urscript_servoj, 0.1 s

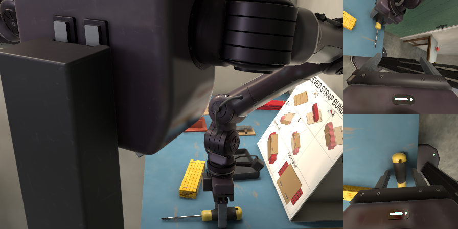R joints 76 15 -126 98 -52 -18 49, 333 -54 16, 0 0 -100, -85 -53 0, 62. L joints 19 77 -48 130 -56 21 87, 243 122 211, -27 -74 -62, -58 -39 71, 110. Torso joints 912. Base. Camera -540 -450 707, 78 48 -40, 51 -86 -2
servoj([1.3329, 0.2542, -2.2054, 1.7055, -0.9060, -0.3207, 0.8607]) # right
rq_move(111) # right
servoj([0.3233, 1.3483, -0.8320, 2.2604, -0.9719, 0.3587, 1.5240]) # left
rq_move(0) # left
set_torso([0.912])
set_base([0.000, 0.000, 0.0000])

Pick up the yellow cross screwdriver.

servoj([1.3310, 0.2580, -2.2012, 1.7079, -0.9082, -0.3257, 0.8581]) # right
servoj([0.3232, 1.3503, -0.8312, 2.2616, -0.9712, 0.3607, 1.5248]) # left
set_torso([0.911])
set_base([0.000, 0.000, 0.0001])
